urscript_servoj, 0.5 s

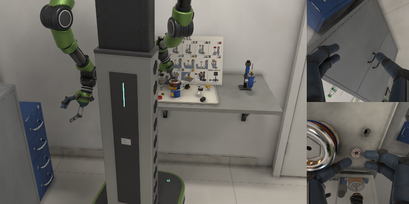R joints -36 6 58 -32 -71 -71, 395 -33 782, -8 15 -99, -47 86 17, 21, tips 0 -19 129, 12 19 131, -12 19 131. L joints -16 -46 81 5 -67 85, -82 341 784, -23 66 -72, -54 -70 -47, 72, tips 0 45 145, 12 -44 146, -12 -44 146. Torso joints 824. Base. Camera -1352 -450 1567, 86 23 -45, 26 -97 0
servoj([-0.6201, 0.1083, 1.0101, -0.5534, -1.2411, -1.2349]) # right
rq_move(213) # right
set_thumb([0.000, -0.019, 0.129]) # right
set_index([0.012, 0.019, 0.131]) # right
set_middle([-0.012, 0.019, 0.131]) # right
servoj([-0.2803, -0.8018, 1.4188, 0.0949, -1.1644, 1.4887]) # left
rq_move(109) # left
set_thumb([0.000, 0.045, 0.145]) # left
set_index([0.012, -0.044, 0.146]) # left
set_middle([-0.012, -0.044, 0.146]) # left
set_torso([0.824])
set_base([0.000, 0.000, 0.0000])

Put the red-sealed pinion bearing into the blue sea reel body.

servoj([-0.6306, 0.1056, 0.9840, -0.5731, -1.2293, -1.1962]) # right
set_thumb([0.000, -0.020, 0.129]) # right
rq_move(108) # left
set_thumb([0.000, 0.046, 0.145]) # left
set_index([0.012, -0.045, 0.146]) # left
